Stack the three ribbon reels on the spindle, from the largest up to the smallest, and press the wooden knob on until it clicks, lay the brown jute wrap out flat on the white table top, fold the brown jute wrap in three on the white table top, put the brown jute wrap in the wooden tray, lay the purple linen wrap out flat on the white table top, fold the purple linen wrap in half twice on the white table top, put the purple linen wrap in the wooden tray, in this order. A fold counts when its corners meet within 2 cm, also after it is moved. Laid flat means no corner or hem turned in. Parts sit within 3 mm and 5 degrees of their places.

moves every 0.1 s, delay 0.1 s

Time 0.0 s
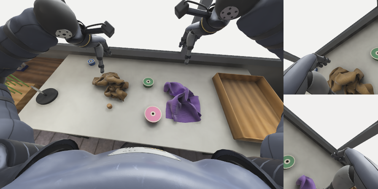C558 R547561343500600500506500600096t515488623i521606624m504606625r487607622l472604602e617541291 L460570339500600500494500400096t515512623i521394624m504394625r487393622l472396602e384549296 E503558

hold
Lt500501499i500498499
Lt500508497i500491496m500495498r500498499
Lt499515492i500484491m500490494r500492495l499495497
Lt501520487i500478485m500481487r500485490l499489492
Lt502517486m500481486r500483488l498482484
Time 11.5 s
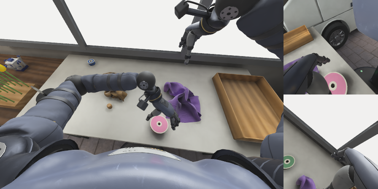C558 R547562343500600500506500600096t515488623i521606624m504606625r487607622l472604602e617541291 L524611280490594467405500530096t515518620i521391623m504388622r487388618l472391599e429583314 E503558

L501524502
L500526502
L500523502501500501500e499506496
L500521501e499505497
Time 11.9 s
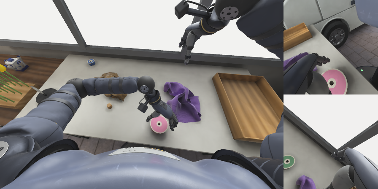C558 R547562343500600500506500600096t515488623i521606624m504606625r487607622l472604602e617541291 L524619281490594467405500530096t515518620i521391623m504388622r487388618l472391599e428587312 E503558

L501518500e499507496
L500511500e499505497
L500503500
hold
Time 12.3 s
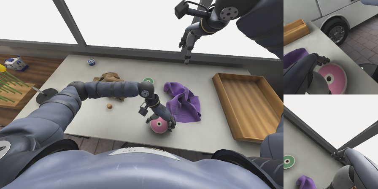C558 R547562343500600500506500600096t515488623i521606624m504606625r487607622l472604602e617541291 L524627281489594468405499530096t515518620i521391623m504388622r487388618l472391599e428589310 E503558

hold
Lt500494503i500507503m500505503r500504503l500505503
hold
Lm500505503r500504503l500505503
Lt500495502m500506501r500506501l500502502
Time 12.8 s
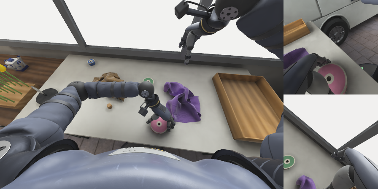C558 R547562343500600500506500600096t515488623i521606624m504606625r487607622l472604602e617541291 L524627281489594468405499530096t515513623i521399626m504392625r487391621l472395601e428589310 E503558

Lt500499500i500497499m500506500r500507500
hold
Lm500505500r500505500l500502501
Lm500505500r500506500l500503502
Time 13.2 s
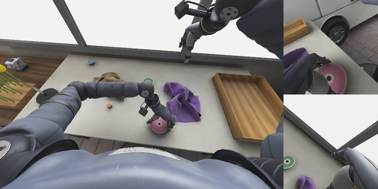C558 R547562343500600500506500600096t515488623i521606624m504606625r487607622l472604602e617541291 L524627281489594468405499530096t515514622i521397625m504398625r487398621l472396603e428589310 E503558

Lm500505500r500506500l500502501
Lt500489503i500502500m500501500r500502500l500504502
Lt500476505i500508502m500504500l500504502
Lt500465505i500514503m500507500
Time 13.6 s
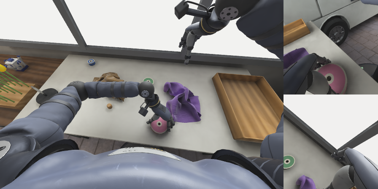C558 R547562343500600500506500600096t515488623i521606624m504606625r487607622l472604602e617541291 L524627281489594468405499530096t516512622i521398626m504400625r488404621l472400605e428589310 E503558

Lt500464504i499516503m500510500
Li499517503m500513501r500501500
hold
L500501500500500500500
hold
L498493504
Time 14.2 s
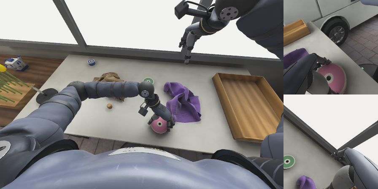C558 R547562343500600500506500600096t515488623i521606624m504606625r487607622l472604602e617541291 L524626281490594468405500530091t515506625i521400626m504401626r487403621l472403606e428589310 E503558

L496477510
L495466514
L495466514
L497476510
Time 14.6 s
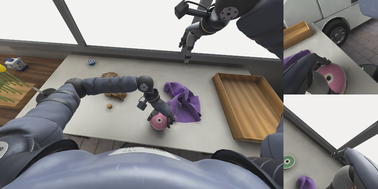C558 R547562343500600500506500600096t515488623i521606624m504606625r487607622l472604602e617541291 L523618285490594468405500530091t515507625i521400626m504401626r487403621l472403606e427585313 E503558

L499489504
hold
hold
hold
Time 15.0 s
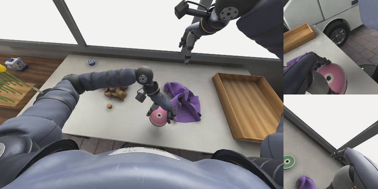C558 R547562343500600500506500600096t515488623i521606624m504606625r487607622l472604602e617541291 L522612287489594468405499530091t515507625i521400626m504401626r487403621l472403606e427581314 E503558

L486494507500496500500
L471487514500492500500
L460482519500489500500
L455479520500487500500
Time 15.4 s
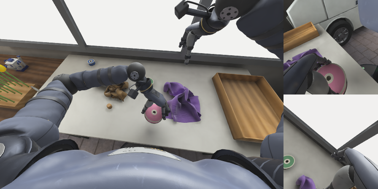C558 R547562343500600500506500600096t515488623i521606624m504606625r487607622l472604602e617541291 L514608291492594467402500522091t515507625i521400626m504401626r487403621l472403606e419580313 E503558

L453480521500487500500t500469503m501512500e448481479
L453482520500488500500
L452484519500488500500
L450487517499488501500
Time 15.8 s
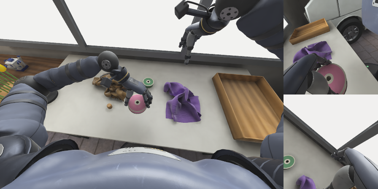C558 R547562343500600500506500600096t515488623i521606624m504606625r487607622l472604602e617541291 L493600301499594467400500502092t514508624i521401626m504401626r487404621l472403606e397573303 E503558

L448490515499487501500
L448492515500486500500
L448494514500485500500
L447496512500485501500
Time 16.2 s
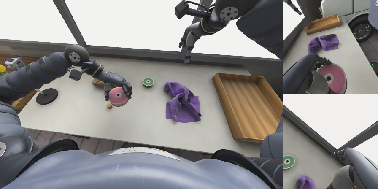C558 R547562343500600500506500600096t515488623i521606624m504606625r487607622l472604602e617541291 L471595308507594467402500481092t514508624i521401626m504401626r487404621l472403606e378566285 E503558

L446497511500486501500
L447498511500486500500
L447500511500486500500t502469503i498515503
L446500511500486500500
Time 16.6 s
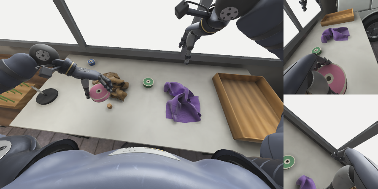C558 R547562343500600500506500600096t515488623i521606624m504606625r487607622l472604602e617541291 L447594313514594469408500460092t514508624i521401626m504401626r487404621l472403606e366556264 E503558

L446500510499487501500
L447500510500487501500
L447500510500487500500
L446500510500486500500e499488478
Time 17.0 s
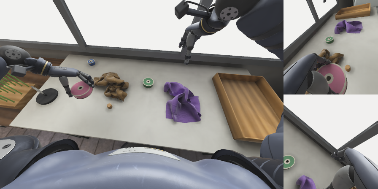C558 R547562343500600500506500600096t515488623i521606624m504606625r487607622l472604602e617541291 L423594318520594472419500442091t515507624i521401626m504401626r487404621l472403606e363546248 E503558

L446500509500486501500
L446499509500487501500
L447500510499487500500
L447500510500487500500
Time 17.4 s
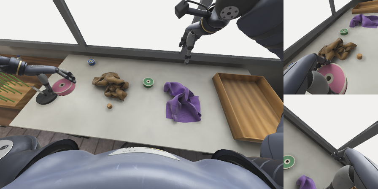C558 R547561343500600500506500600096t515488623i521606624m504606625r487607622l472604602e617541291 L400594322525594477433500426091t515507624i521401626m504401626r487404621l472403606e363541240 E503558

L447500510500486501500
L447500510500486501500
L447500510500487500500
L447500510500487500500
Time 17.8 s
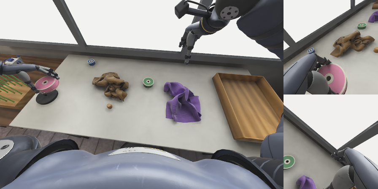C558 R547561343500600500506500600096t515488623i521606624m504606625r487607622l472604602e617541291 L376594327530594483450500413091t515507624i521401626m504401626r487404621l472403606e363540239 E503558

L447500510500486501500
L447500509500486501500
L447499510500487501500
L448499510500487501500
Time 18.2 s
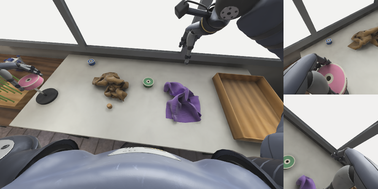C558 R547561343500600500506500600096t515488623i521606624m504606625r487607622l472604602e617541291 L352594331533594489469500405091t515507624i521401626m504401626r487404621l472403606e362543244 E503558

L457500508500489501500
L467500506500491501500
L477500505500494501500
L484499504500496500500
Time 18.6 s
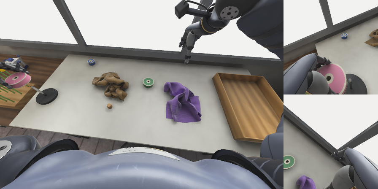C558 R547561343500600500506500600096t515488623i521606624m504606625r487607622l472604602e617541291 L335594335534594494484500401091t515507625i521401626m504401626r487404621l472403606e363550254 E503558

L492499502
hold
L500499500500500501500
hold
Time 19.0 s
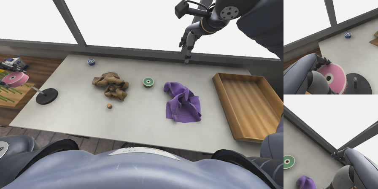C558 R547561343500600500506500600096t515488623i521606624m504606625r487607622l472604602e617541291 L332594335534594495487500401091t515507625i521401626m504401626r487404621l472403606e364552259 E503558

L502499499t501471503
L513499495502500500500
L527499489504500500500
L538500483505500500500
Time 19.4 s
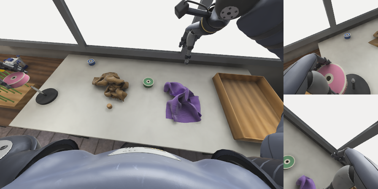C558 R547562343500600500506500600096t515488623i521606624m504606625r487607622l472604602e617541290 L335594334533594497487501401091t515507624i521401626m504401626r487404621l472403606e364550254 E503558

L541501482506500500500e501470452
L529506487508500499500e502484467
L512510493509499498500e502493481
L501512496
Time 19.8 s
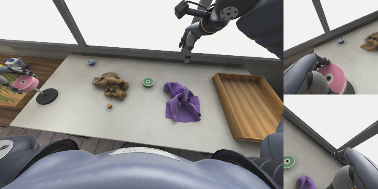C558 R547562343500600500506500600096t515488623i521606624m504606625r487607622l472604602e617541291 L349596329534594507487512402091t515507624i521401626m504401626r487404621l472403606e363538235 E503558

L499509498
L501507499
L501506499
L500505499
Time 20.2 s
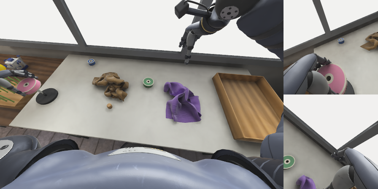C558 R547561343500600500506500600096t515488623i521606624m504606625r487607622l472604602e617541291 L349600328534593509488514402091t515507625i521401626m504401626r487404621l472403606e363538233 E503558

L500505500
L500503501
L500502502
L501502503496501500500
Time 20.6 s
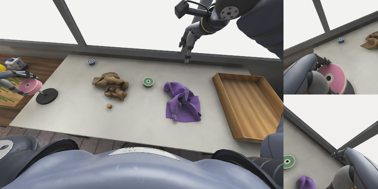C558 R547561343500600500506500600096t515488623i521606624m504606625r487607622l472604602e617541291 L349601328534593510488515402091t515507625i521401626m504401626r487404621l472403606e363538234 E503558

L501502504492501501500t500472503m500512500
L501503504491500501500
L500501503492500501500
L500500500495500501500
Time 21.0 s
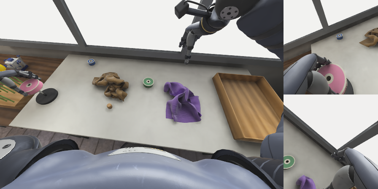C558 R547562343500600500506500600096t515488623i521606624m504606625r487607622l472604602e617541290 L349602329533594499487504401091t515507624i520401626m503401626r487404621l472403606e363540237 E503558

L500501499
L500501499
hold
hold
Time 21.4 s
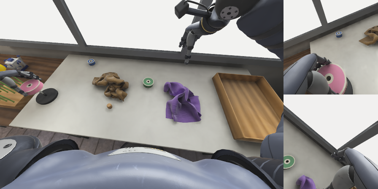C558 R547561343500600500506500600096t515488623i521606624m504606625r487607622l472604602e617541291 L349603329533594496487501401091t515507624i520401626m503401626r487404621l472403606e363540239 E503558

hold
Lt499473503i500515502m501512500
L500501500
L500514500
L500529500
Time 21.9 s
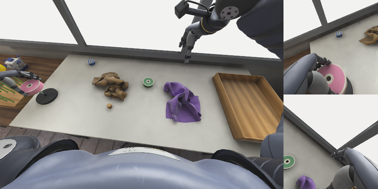C558 R547561343500600500506500600096t515488623i521606624m504606625r487607622l472604602e617541291 L349604329533594497487501401091t514508624i521401626m504402626r487404621l472403606e363540239 E503558

L500536500
L500536499
L500529499
L500520499
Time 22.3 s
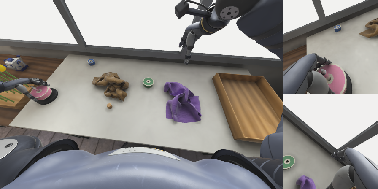C558 R547561343500600500506500600096t515488623i521606624m504606625r487607622l472604602e617541291 L349619329533594497487501401091t514508624i521402626m504402626r487404621l472403606e362544243 E503558

L500509499
Lt502472503i498515502
L500500499
hold
Lt502479503i499511502m500508500
Lt501493502i500503501m500503500
Lt500501500i500499500m500499500r500499500l500499500
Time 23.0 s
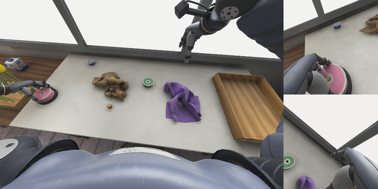C558 R547561343500600500506500600096t515488623i521606624m504606625r487607622l472604602e617541291 L349623329533594497487501401091t514508624i521402626m504402626r487404621l472403606e362546245 E503558

L500500499t500502499i500497499m500498500r500497500l500498499
Lt500503498i500496499m500497500r500496500l500497499
L500500500i500496499m500497500r500496500
hold
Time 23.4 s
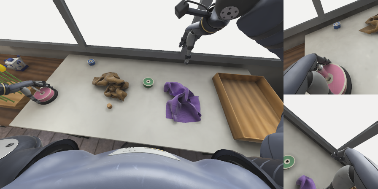C558 R547561343500600500506500600096t515488623i521606624m504606625r487607622l472604602e617541291 L349623329533594496487501401096t514511623i521399626m504398626r487401621l472401605e362546245 E503558

Lt500499500i500497498m500496499r500496500l500496498
Lt500501500i500496498m500494498r500490498l500495497
Lt501502500i500496498m500494498l500495497
Lt501503499i500496498l500496497
